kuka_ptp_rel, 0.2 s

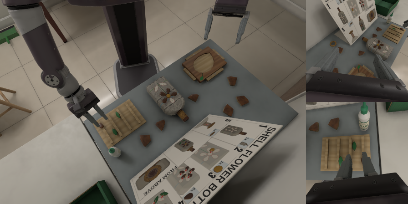R joints 8 34 69 48 85 22 60, 559 -174 73, 47 31 -83, 55 -84 -1, 29. L joints 46 0 59 102 94 49 12, 413 311 246, 72 -34 -60, -52 -84 -16, 94. Torso joints 752. Base. Camera 780 1 675, -39 6 -92, 20 98 -2

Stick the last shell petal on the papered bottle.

R: PTP_REL {A1 0.81, A2 4.80, A3 -1.72, A4 -2.85, A5 0.01, A6 -0.09, A7 -0.07}
